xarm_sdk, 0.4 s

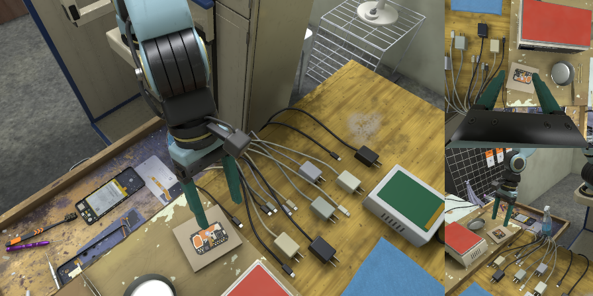R 669 -340 220, 42 -10 -90, -4 -99 9, 60. Camera 827 -474 693, -42 38 -82, 68 74 -1
arm.set_servo_cartesian([669.1, -339.6, 220.4, 174.2, -24.7, 0.2])
arm.set_gripper_position(641)

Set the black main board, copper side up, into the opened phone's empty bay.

arm.set_servo_cartesian([666.5, -365.0, 171.7, 179.9, -23.0, -14.0])
